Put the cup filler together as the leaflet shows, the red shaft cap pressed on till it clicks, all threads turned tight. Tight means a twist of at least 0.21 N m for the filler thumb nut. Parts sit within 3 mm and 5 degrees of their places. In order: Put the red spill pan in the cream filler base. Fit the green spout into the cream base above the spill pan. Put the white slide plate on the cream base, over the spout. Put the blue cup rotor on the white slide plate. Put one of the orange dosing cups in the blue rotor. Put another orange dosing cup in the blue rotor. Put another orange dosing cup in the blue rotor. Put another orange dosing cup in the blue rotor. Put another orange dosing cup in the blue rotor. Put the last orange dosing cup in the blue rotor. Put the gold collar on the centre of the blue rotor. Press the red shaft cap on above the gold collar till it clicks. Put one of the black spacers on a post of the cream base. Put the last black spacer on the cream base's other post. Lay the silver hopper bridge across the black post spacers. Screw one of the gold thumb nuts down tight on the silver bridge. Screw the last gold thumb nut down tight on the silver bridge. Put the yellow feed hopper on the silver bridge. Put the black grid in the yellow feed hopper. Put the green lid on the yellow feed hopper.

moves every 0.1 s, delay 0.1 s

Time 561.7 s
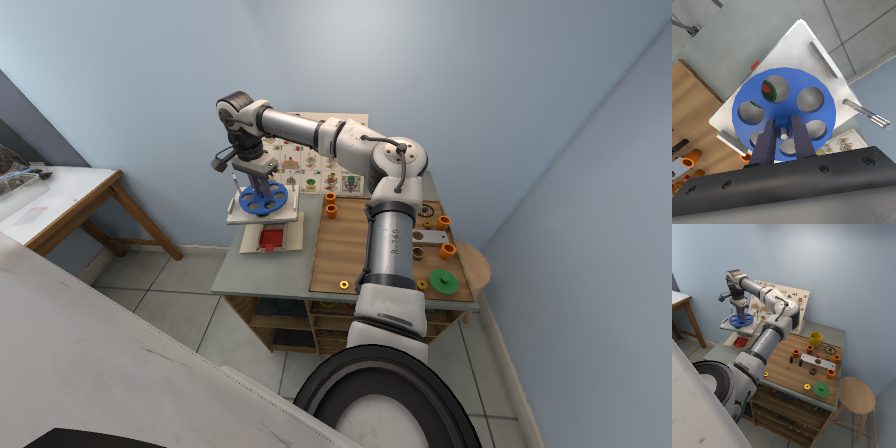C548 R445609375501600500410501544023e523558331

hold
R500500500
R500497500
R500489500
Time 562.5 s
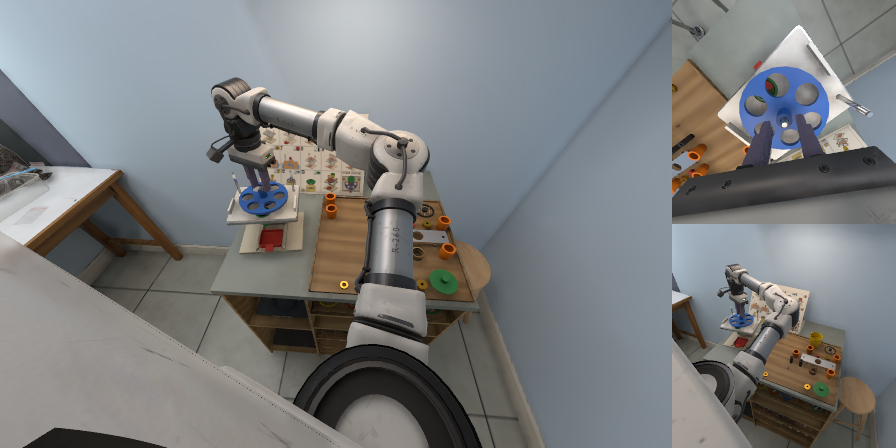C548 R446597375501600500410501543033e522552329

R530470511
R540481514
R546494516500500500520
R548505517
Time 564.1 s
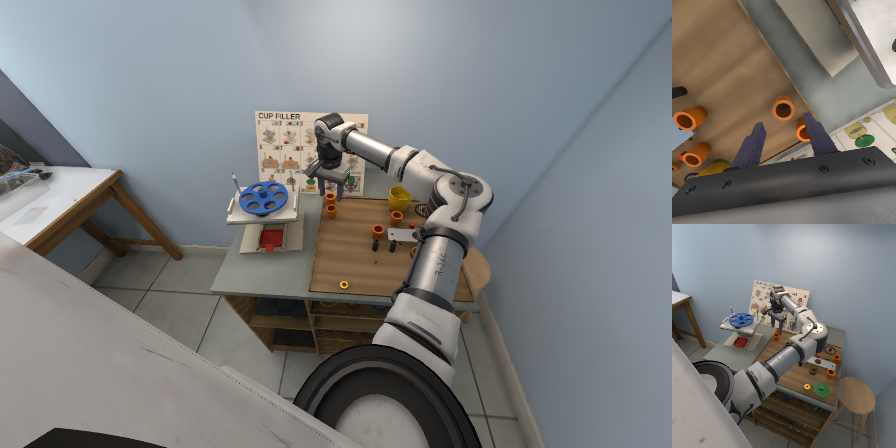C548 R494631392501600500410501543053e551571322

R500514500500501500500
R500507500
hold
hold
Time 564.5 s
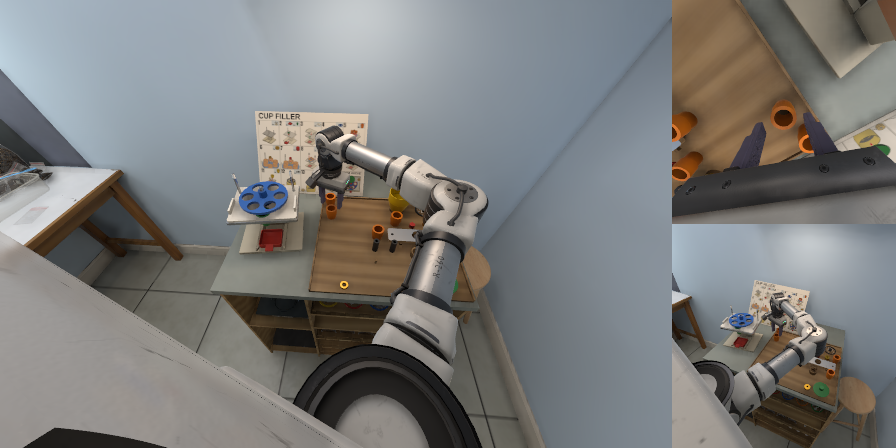C548 R494635392501600500410501544053e551573322

hold
R500505500
R501511500
R501516500
R500516500
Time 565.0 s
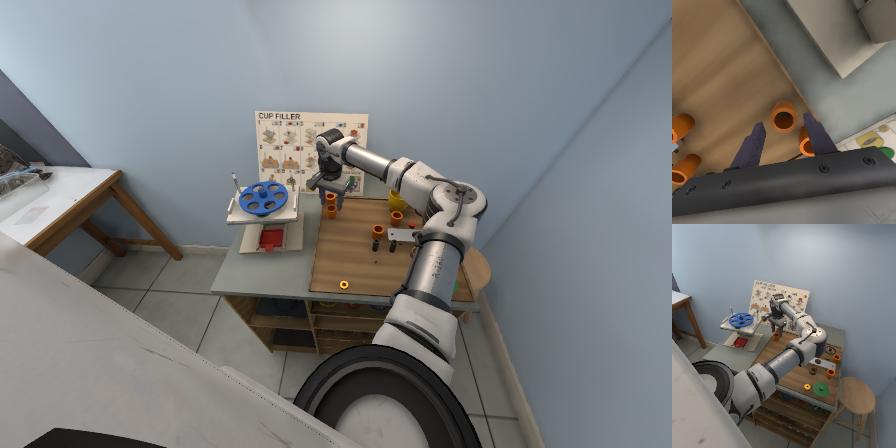C548 R495638392501600500410501544053e551575322

R500512500
R500507500
R500503500
hold
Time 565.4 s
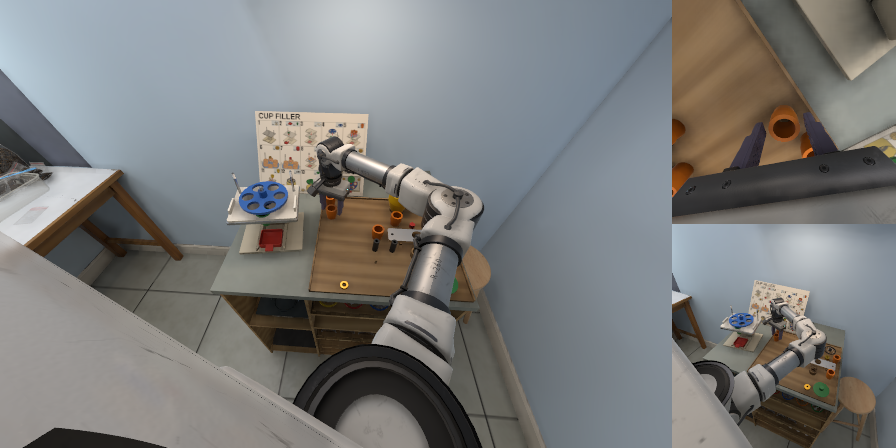C548 R495643392501600500410501544053e551577322

R500500500500500500477
hold
hold
hold
hold
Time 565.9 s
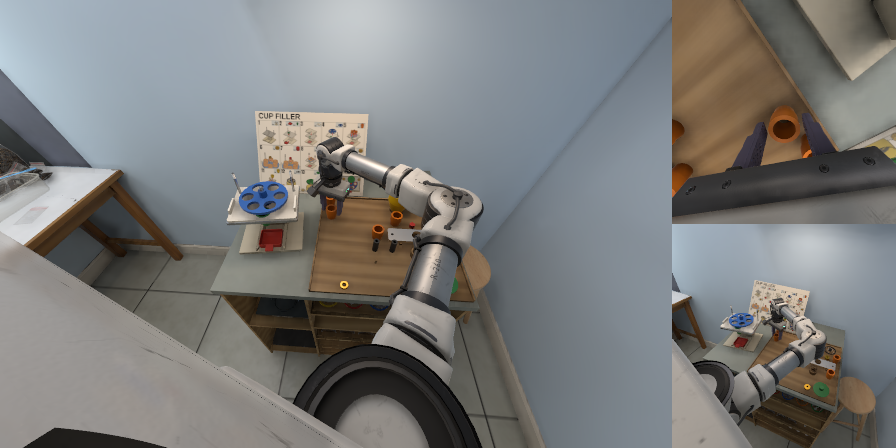C548 R495643392501600500410501544038e551577322

hold
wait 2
R500493500500500500490
R500485499
R499476499
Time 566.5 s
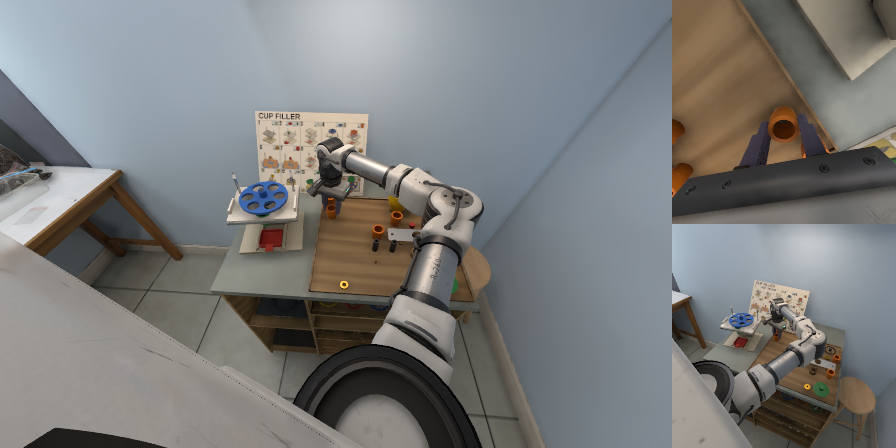C548 R495640392501600500410501544037e551575322

R498470499500501500500
R495462498500502500500
R492456496
R488453495500502500500
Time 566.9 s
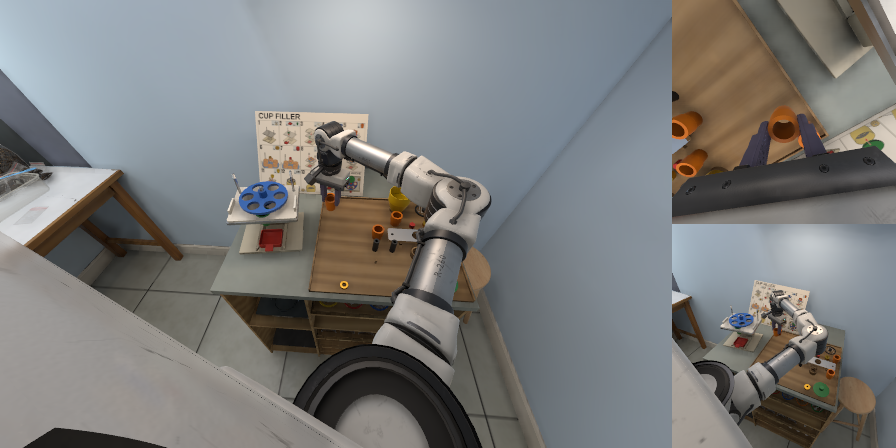C548 R493624391501600500411501546037e550567322

R484452494
R481452492500502500500
R478454490500502500500
R475456489500503500500
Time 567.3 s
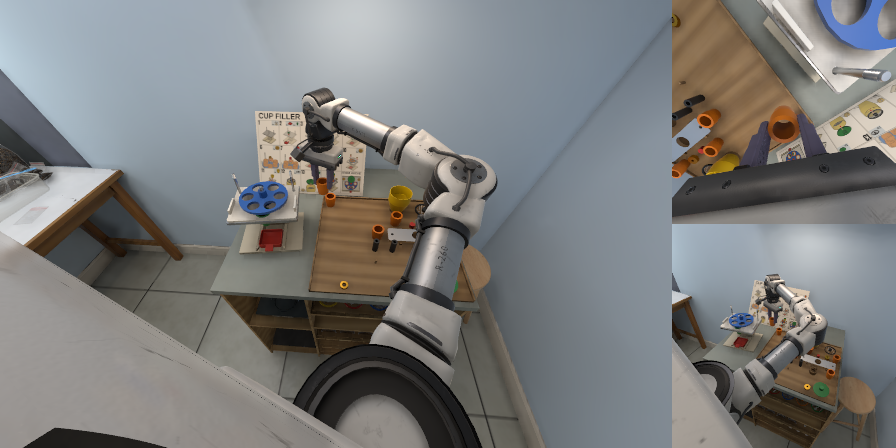C548 R485604387501600500413501549037e546557322

R472458489
R469461487499502500500
R466466485499502500500
R461477483500502500500
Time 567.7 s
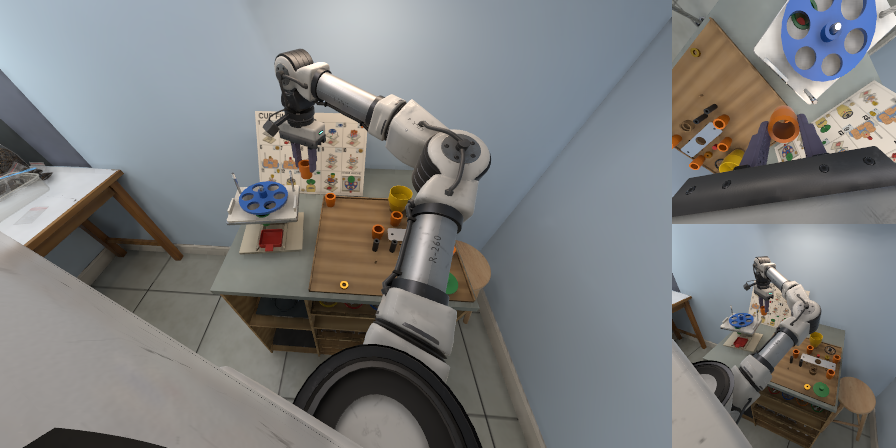C548 R474589383501600500414501551037e537548324

R459491483500502500500
R467512486500502500500
R478528491500502500500
R489533496
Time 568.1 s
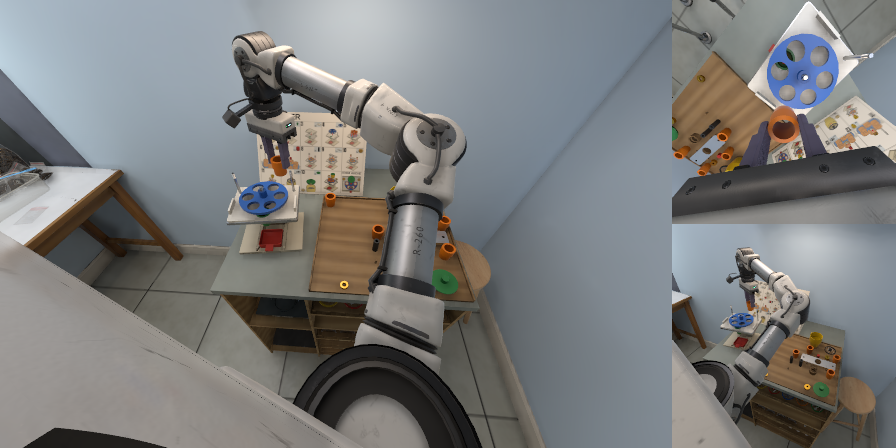C548 R459588377502600500416501554037e530548326

R495529498500501500500
R499521499500501500500
R500514500
R501507500
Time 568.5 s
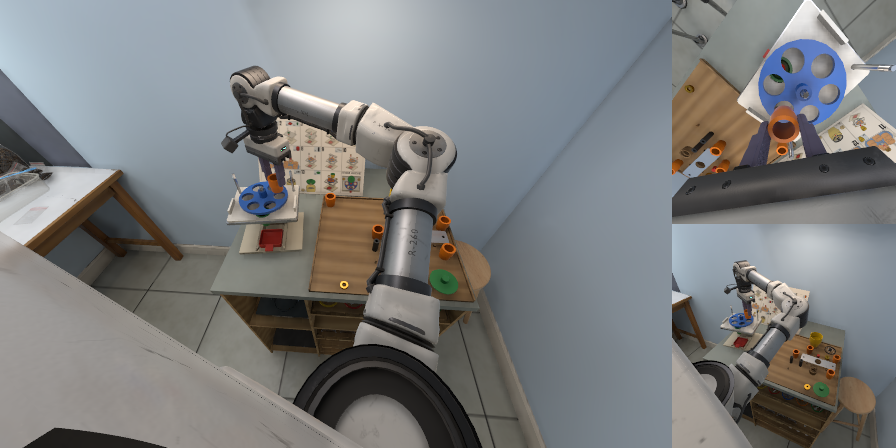C548 R456599376501600500417501555037e531553327

R500503500
hold
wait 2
R501501500
R501503500
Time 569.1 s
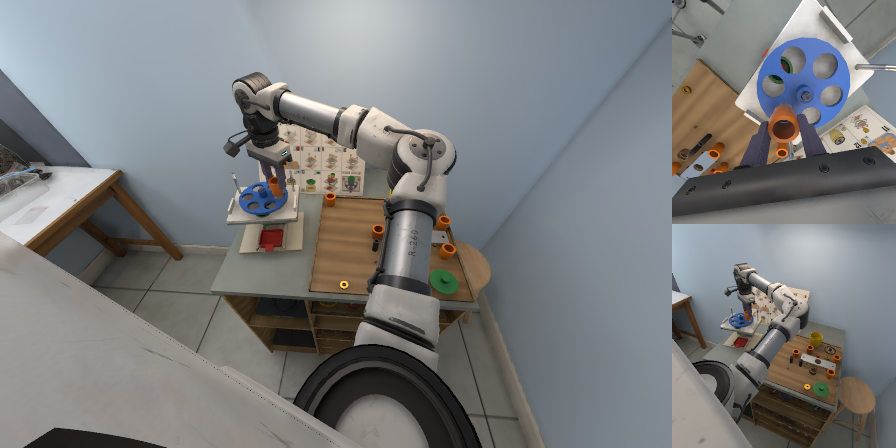C548 R457601376501600500417501555037e531553327

R501505501
R500505501
R500504500
R500503500
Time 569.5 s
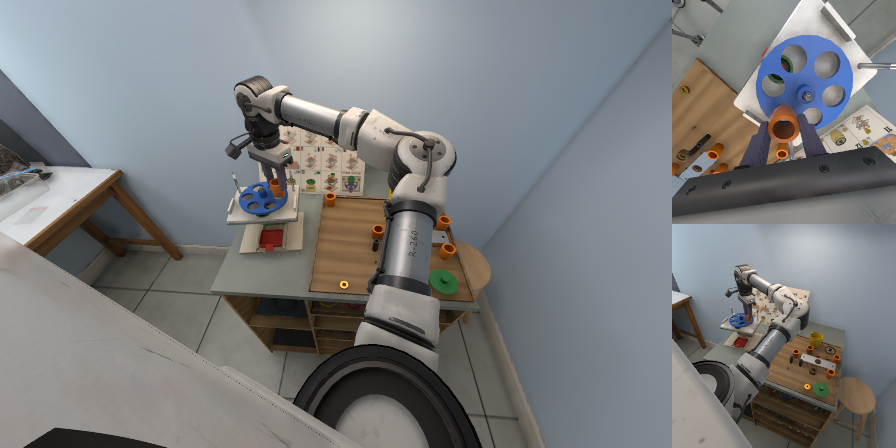C548 R457603376501600500417501555037e531554328

R500503500
R500504500
R500506500
R500506500
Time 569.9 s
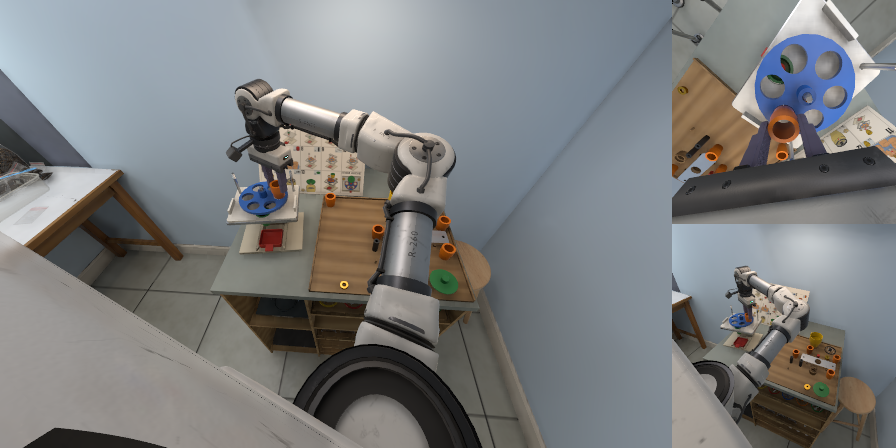C548 R457605376501600500417501555037e531555328

R500506500
R500506500
R500506500
R500506500
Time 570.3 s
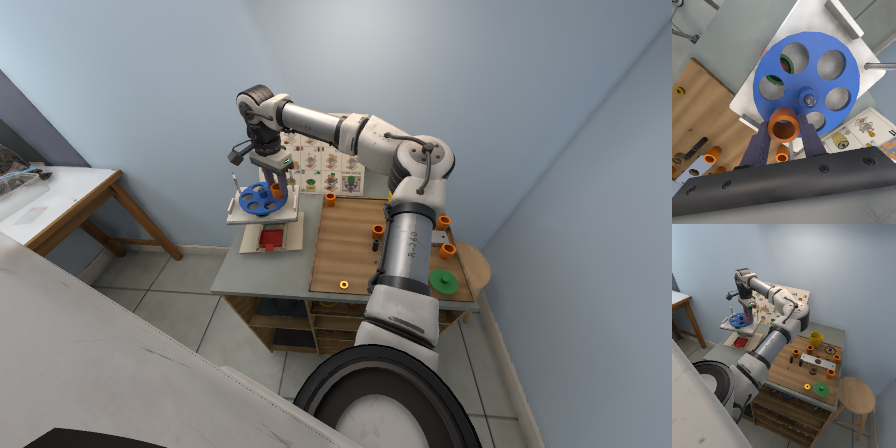C548 R457607376501600500417501555037e532556328

R500505500
R500503500
hold
hold
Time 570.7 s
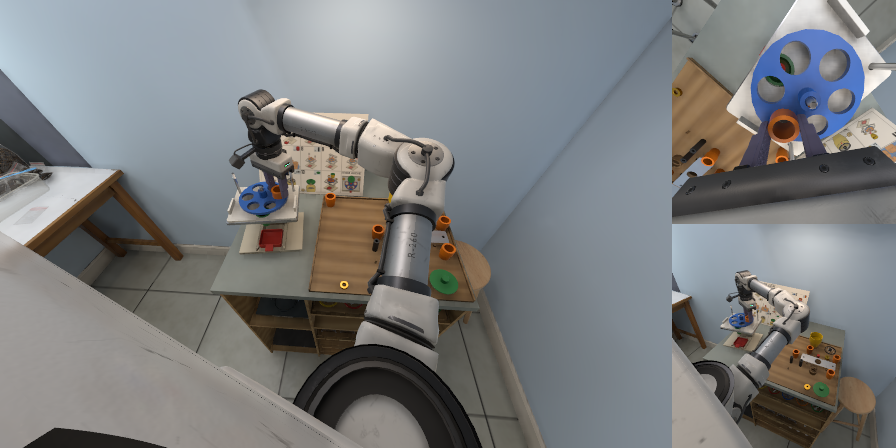C548 R457609376501600500417501555037e532557328

R500500500500500500510
R500500500500500500506
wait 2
R500498500
R500490500
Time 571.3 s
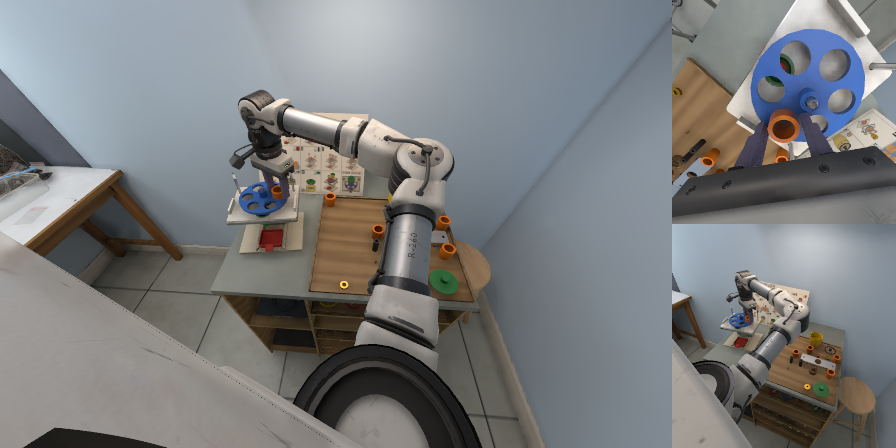C548 R457608376501600500417501555043e532557328

R500481500
R501472500
R503467502
R513467511500499500500
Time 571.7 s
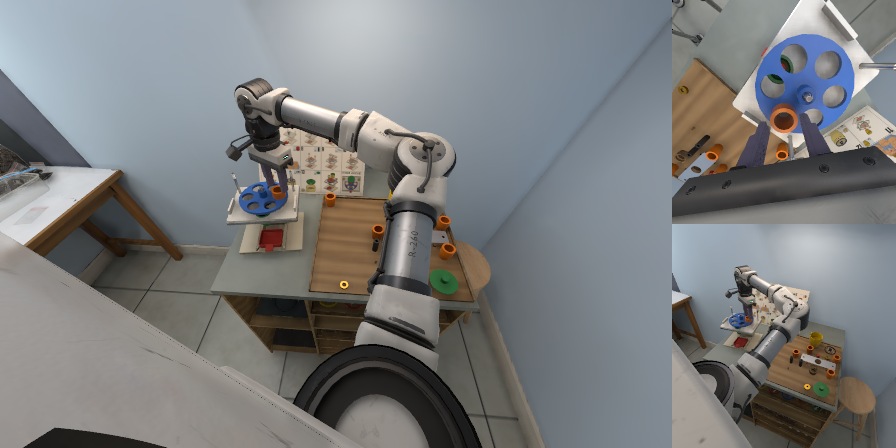C548 R457599376501600500417501555043e531552327

R523475521500497500500
R532491529500497500500
R536507532500498500510
R536520532500498500500
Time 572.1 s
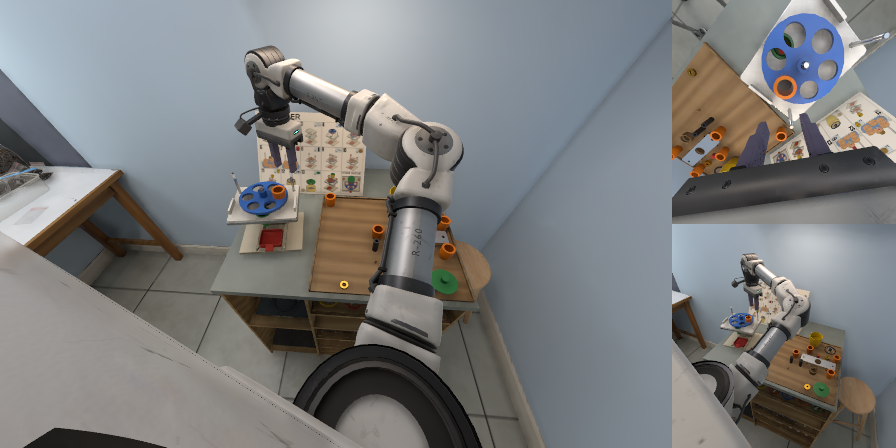C548 R470593387501600500415501552043e533551326

R534526530500497500500
R532531528500497500500
R530534527501498500500
R527538524501498500500
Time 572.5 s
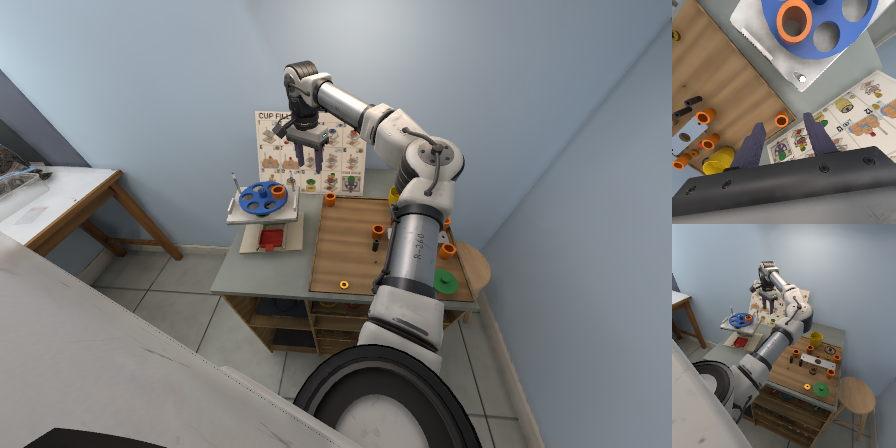C548 R482603398501600499413501549053e536559327

R523541521501498500500
R518543517501498500500
R514542513500497500500
R510538508
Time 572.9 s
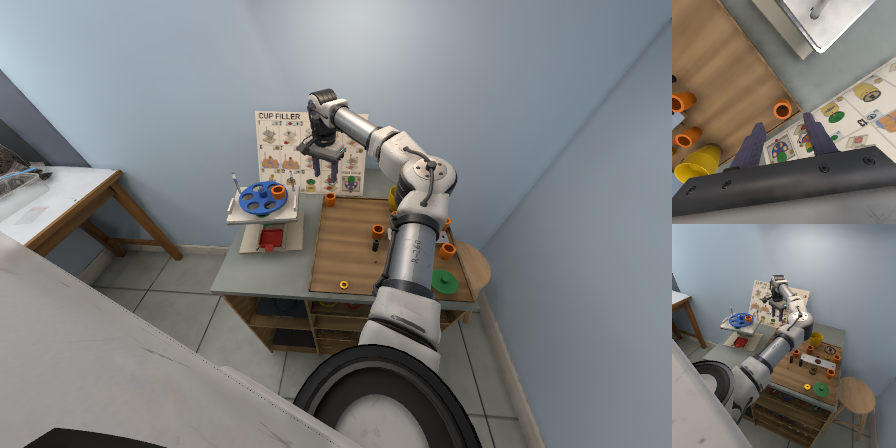C548 R492623407501600500411501545053e536568329

R505532504
R502525502501499500500
R500518501
R499509500
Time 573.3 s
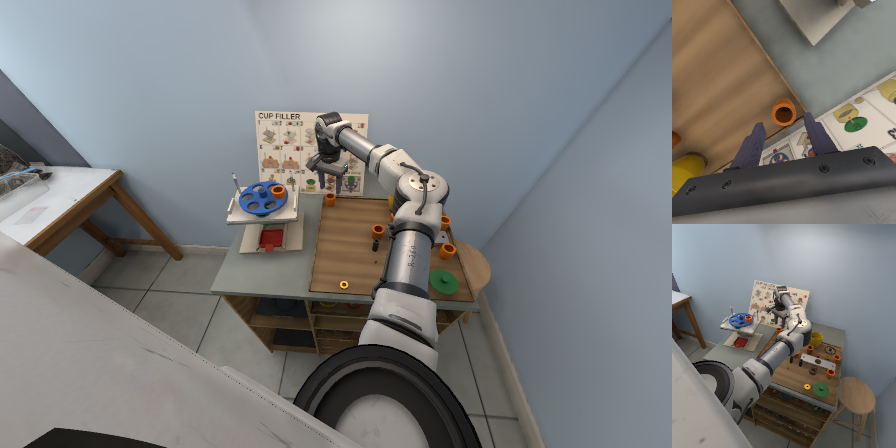C548 R494635408501600500410501544053e537574329

R499503500
R500500500
hold
hold
R501505499499500499500
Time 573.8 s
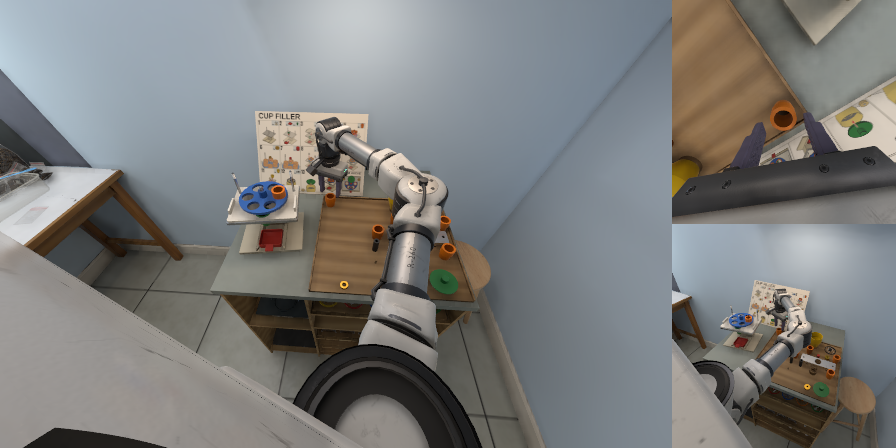C548 R493636408501600500410501544053e537574329

R501511499
R501516499
R500515500
R500512500
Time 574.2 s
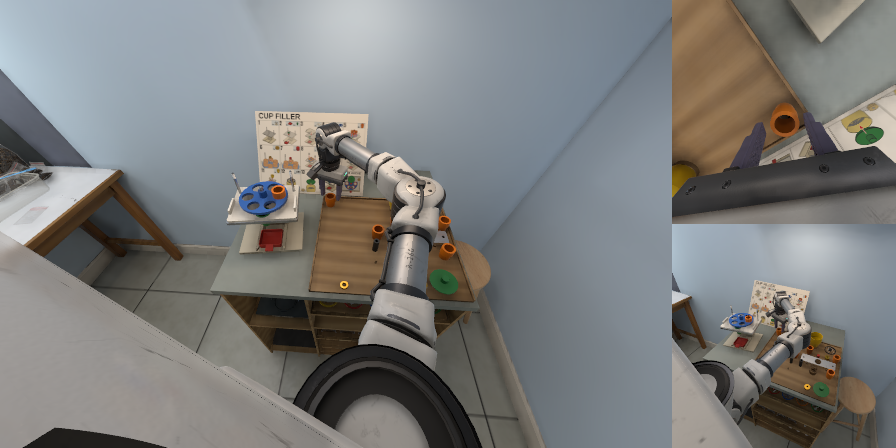C548 R494641407502600499410502544053e536577329

R499508500
hold
hold
R500500500500500500477
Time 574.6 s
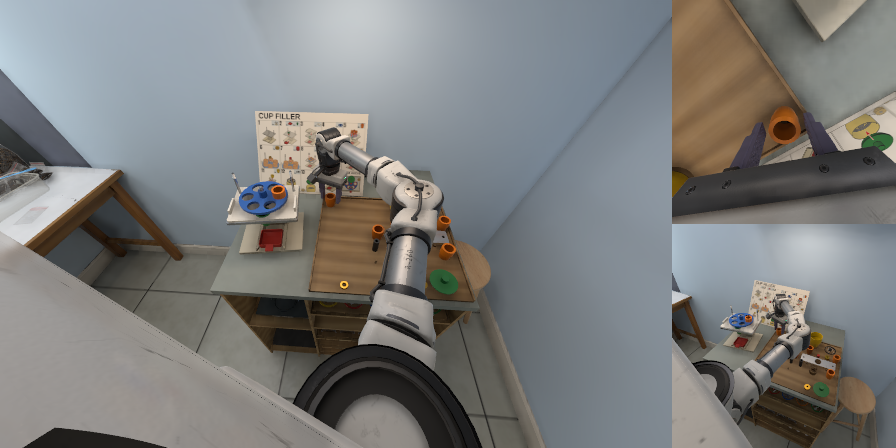C548 R494643407502600499410502544053e536578329

hold
hold
hold
hold
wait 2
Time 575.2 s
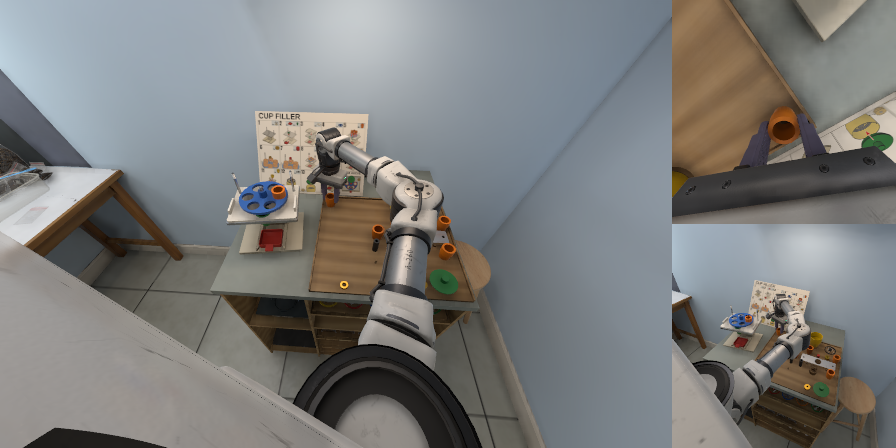C548 R494643407502600499410502544037e536578329

hold
R500492500500500500490
R500483500
R499474499500498500500
R497468498500496500500
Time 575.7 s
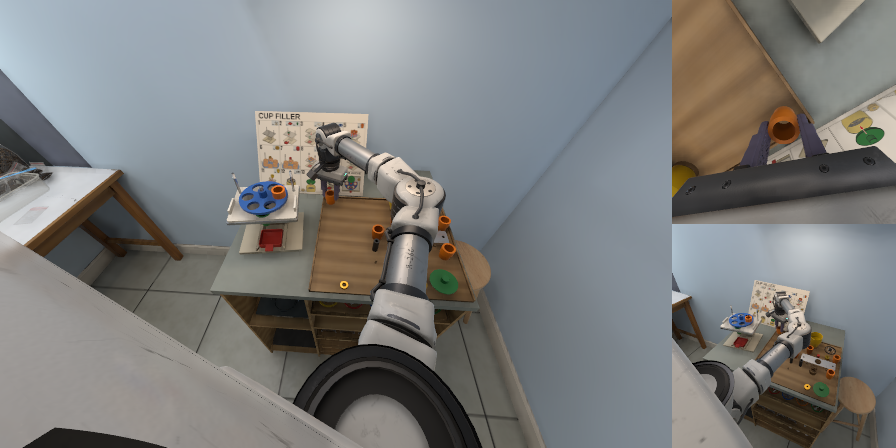C548 R493635407501600499409502542037e537575329

R494460497500495500500
R490454495500494500500
R485451492500494500500
R481452490500494500500
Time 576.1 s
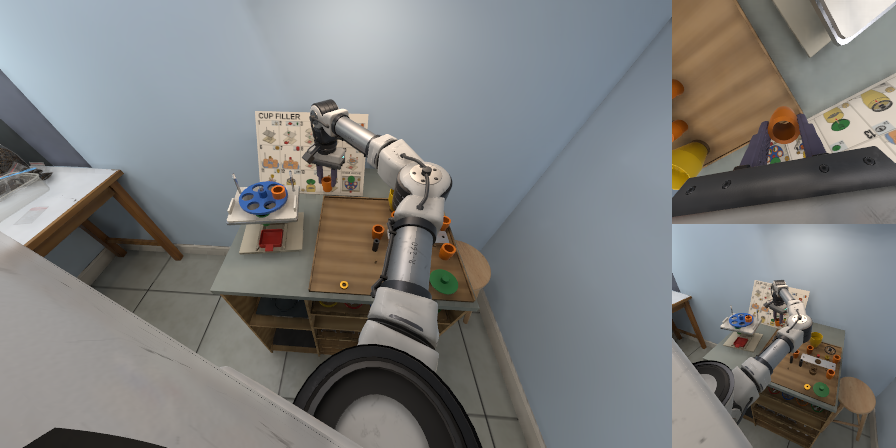C548 R489618405501600500407501536037e535565329

R477453488499493500500
R475455487499493500500
R471457485500493500500
R468460484500494500500
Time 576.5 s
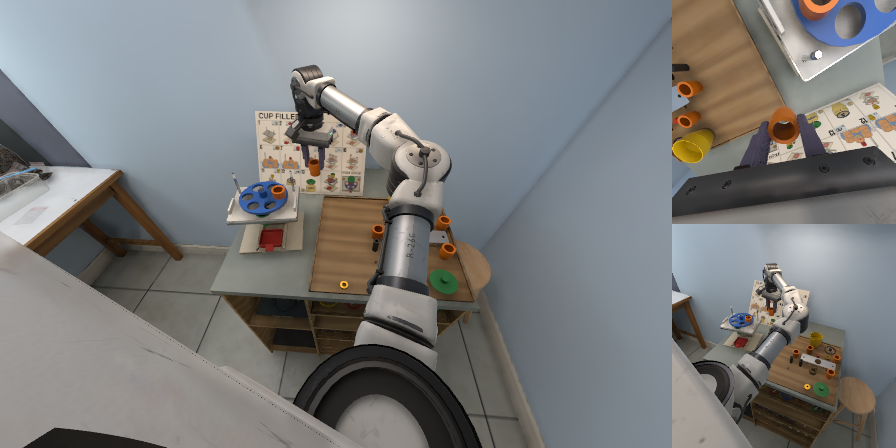C548 R477596399501600500403501525037e530556328

R465464482500494500500
R462469480500493500500
R458479478500493500500
R457492478500494500500
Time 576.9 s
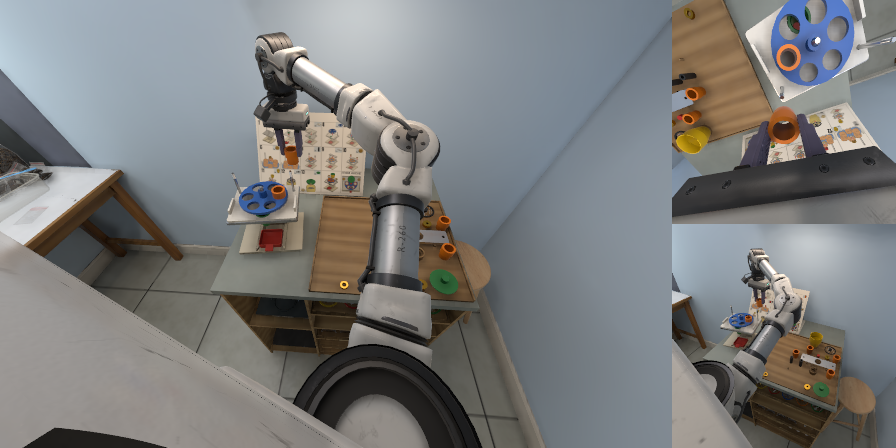C548 R462585391502600500401502516037e522549328

R464512482500494500500
R475527487499494500500
R486533492499495500500
R494530496500496500500
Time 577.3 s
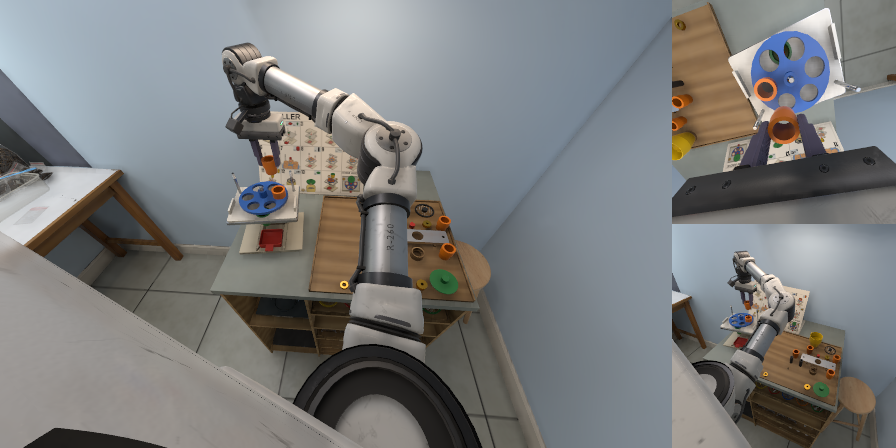C548 R450596385502600500400502507037e518552330

R499523499
R500515500
R500508500
hold
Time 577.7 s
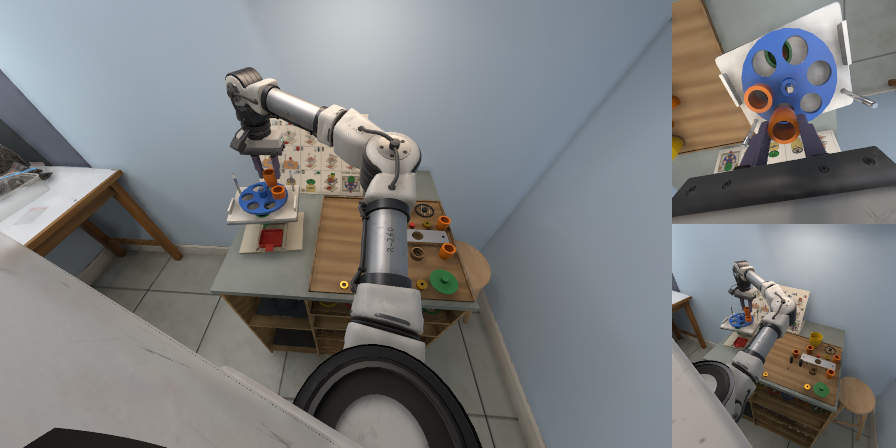C548 R450601385502600500400502506037e519556331

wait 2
R500501500
R500503501
R500504501
R500504500
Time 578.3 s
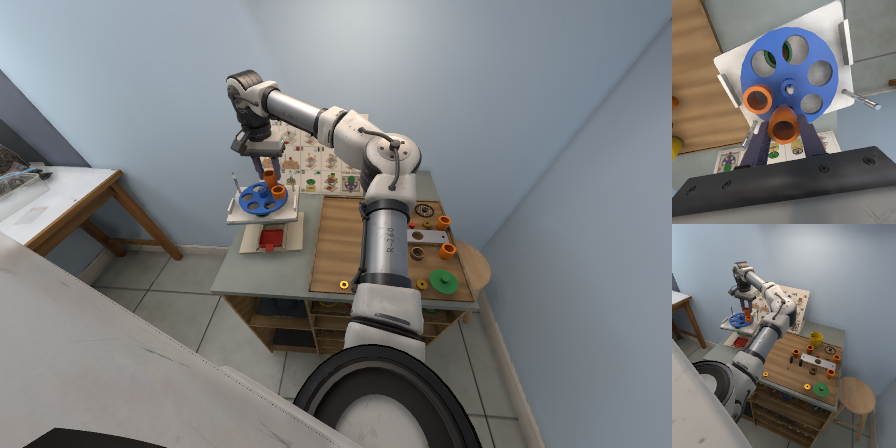C548 R450602385502600500400502506037e520556331

R500503500
R501503500
R500504500
R500505500
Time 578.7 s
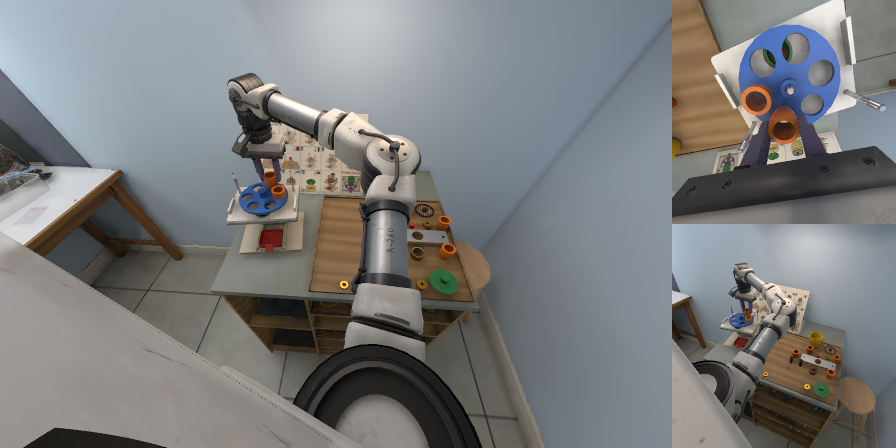C548 R450604385502600500400502506037e520557331

R500506500
R500506500
R500506500
R500506500
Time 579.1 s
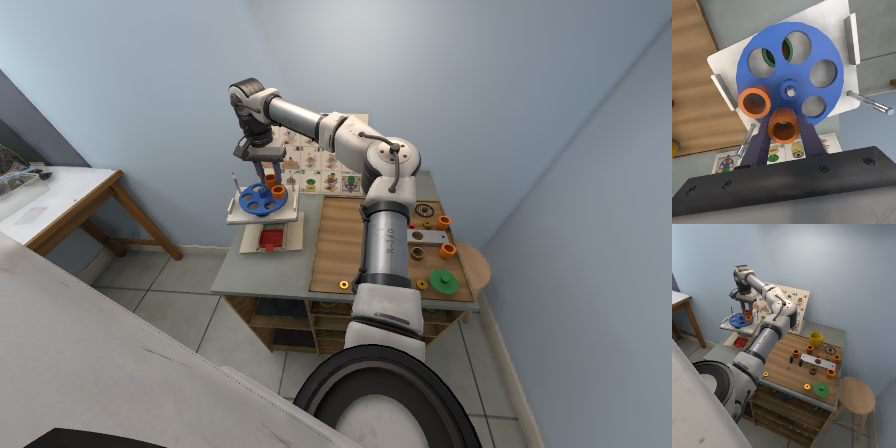C548 R450606385502600500400502506037e520558331

R500506500
R500506500
R500505500
hold
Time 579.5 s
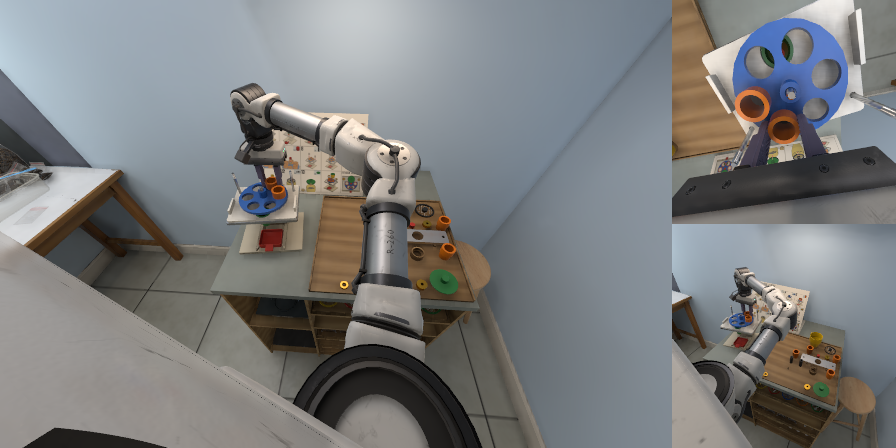C548 R450609385502600500400502506037e521560332

hold
R500500500500500500510
R500500500500500500506
hold
hold
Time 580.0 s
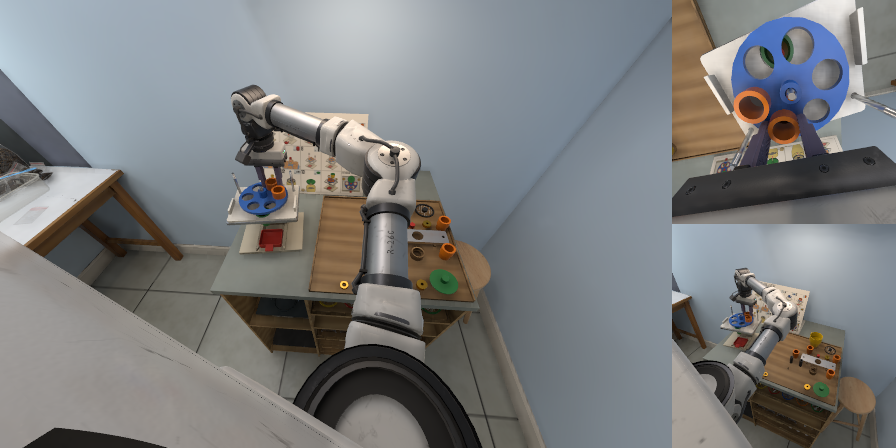C548 R450609385502600500400502506045e521560332

hold
hold
R500497500
R500488500
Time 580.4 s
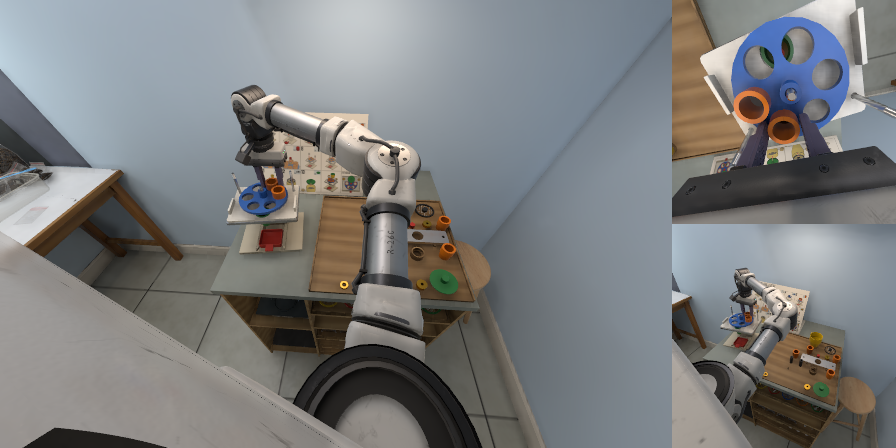C548 R450608385502600500400502506043e521559332

R501477500
R502468499
R509467498500502500500
R525473495500504500500
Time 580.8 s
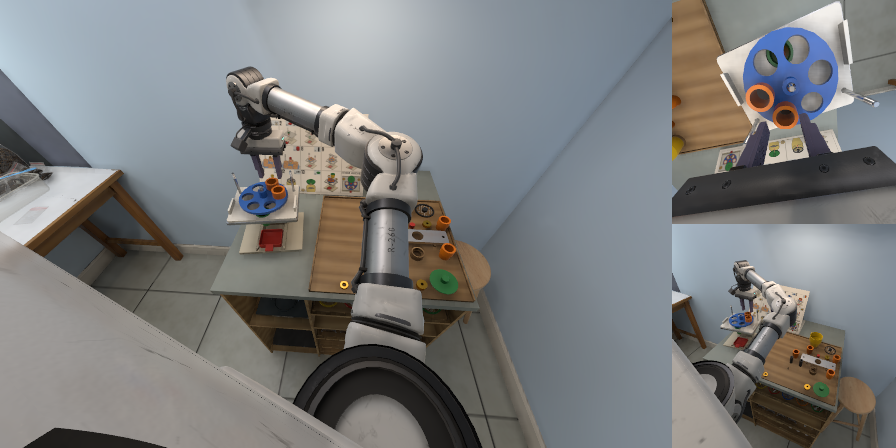C548 R452597385502600500400502507043e520554330

R541484491500505500500
R550496490500506500500
R551506489500506500510
R550513489500506500500
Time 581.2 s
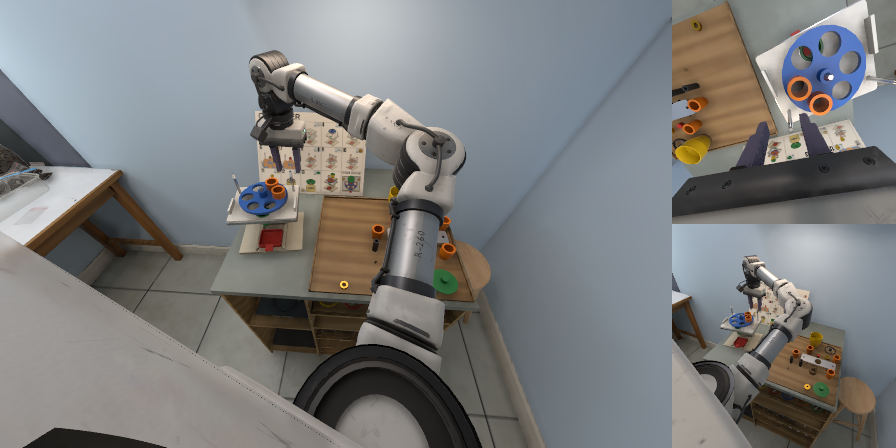C548 R474594380502600501401502517043e538552324

R550516490499506500500
R550518490499506500500
R549520490500506500500
R547521490500506500500
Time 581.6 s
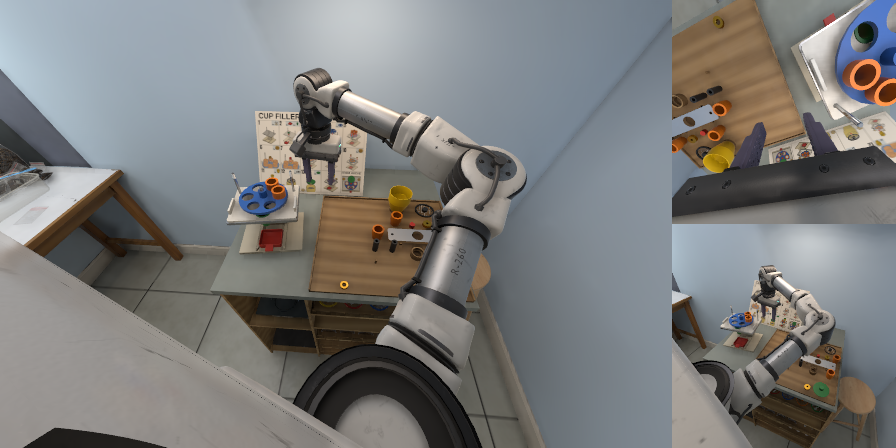C548 R492601376501600500403501524053e557556315

R547523490500506500500
R547525491500506500500
R546526491499506500500
R544528491499506500500
